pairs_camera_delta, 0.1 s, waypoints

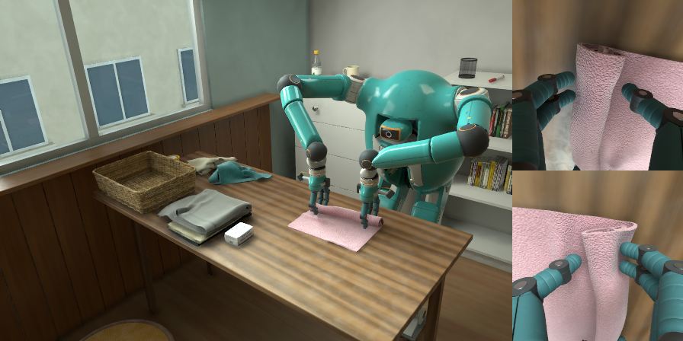R 236 139 1560, 10 88 47, 52 -45 72, 42, tips 0 -27 144, 12 32 146, -12 32 146. L 398 170 1465, 11 87 47, -52 46 -72, 53, tips 0 36 146, 12 -33 147, -12 -33 147. Base. Camera 1557, -6 -91 -40

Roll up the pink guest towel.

R: position x=-2 y=-7 z=-6 rotation rx=-1.3 ry=-0.3 rz=+1.0 grip=+8 thumb thumb_x=+0 thumb_y=-7 thumb_z=+2 index index_x=+0 index_y=+1 index_z=+1 middle middle_x=+0 middle_y=+1 middle_z=+1 | L: position x=-2 y=-8 z=-6 rotation rx=-2.1 ry=-0.4 rz=+1.3 grip=-2 thumb thumb_x=+0 thumb_y=-2 thumb_z=+0 index index_x=+0 index_y=+0 index_z=+0 middle middle_x=+0 middle_y=+0 middle_z=+1 | base forward=-1 left=+0 turn_left=+0.0
